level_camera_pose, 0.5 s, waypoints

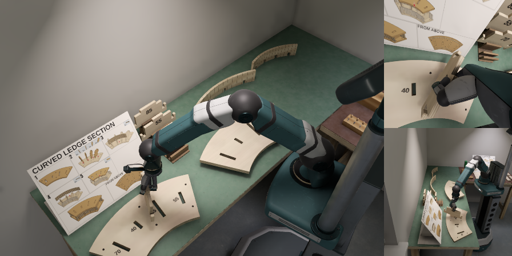R -152 1214 740, 6 80 -60, -5 60 80, 0, tips 43 42 81, 19 35 74, 6 36 72. Base. Camera 1322, 0 75 66, 100 0 0
R462804435506580440495560580000t500500500i500500500m500500500 B500500500

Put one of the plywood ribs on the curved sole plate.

R458805423527580446465560572000t495502499i501499499
